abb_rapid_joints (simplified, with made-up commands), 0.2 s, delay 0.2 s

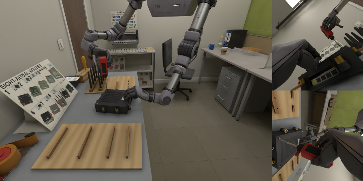R joints -3 41 104 106 -82 -154, 412 -255 1088, 61 64 -46, -74 66 -7, 36, tips 12 14 124, 22 65 125, 5 65 125, -12 64 122, -31 62 110. L joints 19 -7 22 125 -74 -150, 437 -81 930, 53 -76 -38, -22 31 -93, 0, tips 16 -52 115, 21 -58 127, 5 -50 125, -11 -51 122, -29 -52 109. Torso joints 676. Base. Camera 1012 408 1366, -72 -51 -47, -57 82 -3
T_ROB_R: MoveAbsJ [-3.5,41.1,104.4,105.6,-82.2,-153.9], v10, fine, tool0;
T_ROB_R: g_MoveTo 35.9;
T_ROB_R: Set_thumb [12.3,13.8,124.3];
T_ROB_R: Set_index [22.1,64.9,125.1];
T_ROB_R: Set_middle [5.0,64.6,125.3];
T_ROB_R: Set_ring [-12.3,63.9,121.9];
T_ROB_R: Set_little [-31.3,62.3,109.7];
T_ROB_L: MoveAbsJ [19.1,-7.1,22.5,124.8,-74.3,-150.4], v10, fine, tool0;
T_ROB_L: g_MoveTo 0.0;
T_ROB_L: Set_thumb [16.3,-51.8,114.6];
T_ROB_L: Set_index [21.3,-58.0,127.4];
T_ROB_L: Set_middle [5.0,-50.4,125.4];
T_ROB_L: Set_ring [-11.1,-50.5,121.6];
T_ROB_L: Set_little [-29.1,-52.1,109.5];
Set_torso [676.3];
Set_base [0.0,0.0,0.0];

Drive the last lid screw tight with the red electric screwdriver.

T_ROB_R: MoveAbsJ [-3.6,40.8,104.0,105.3,-82.3,-154.4], v20, fine, tool0;
T_ROB_R: g_MoveTo 21.0;
T_ROB_R: Set_thumb [14.6,53.8,112.4];
T_ROB_R: Set_index [20.1,45.5,117.6];
T_ROB_R: Set_middle [5.0,53.3,121.3];
T_ROB_R: Set_ring [-12.2,58.9,120.4];
T_ROB_R: Set_little [-30.2,58.9,108.5];
T_ROB_L: MoveAbsJ [17.6,-7.1,24.9,124.6,-74.2,-149.7], v50, fine, tool0;
T_ROB_L: Set_thumb [13.3,-37.2,119.5];
T_ROB_L: Set_index [21.3,-55.1,126.4];
T_ROB_L: Set_middle [5.0,-49.6,124.2];
T_ROB_L: Set_ring [-11.6,-51.2,121.6];
T_ROB_L: Set_little [-29.1,-51.9,109.5];
